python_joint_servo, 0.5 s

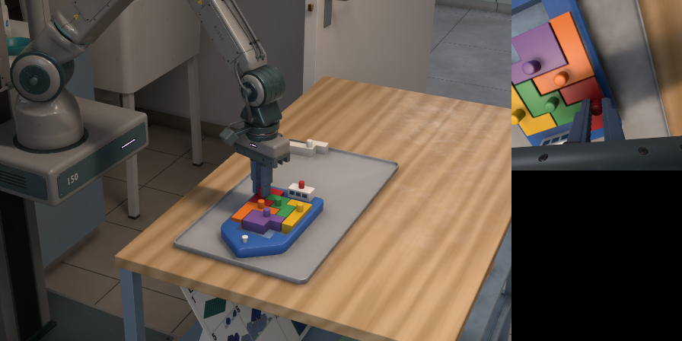R joints -25 39 -25 103 23 43 92, 568 50 48, 0 0 -100, -97 25 -1, 12. Torso joints 497. Base. Camera 1289 -1291 885, -43 78 -46, 88 48 0
arm.servo_j([-0.429, 0.673, -0.439, 1.806, 0.393, 0.746, 1.606])
arm.gripper.move(0.012)
torso.move(0.497)
base.move(0.000, 0.000, 0.000)

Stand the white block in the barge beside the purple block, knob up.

arm.servo_j([-0.422, 0.670, -0.435, 1.804, 0.397, 0.755, 1.601])
arm.gripper.move(0.022)
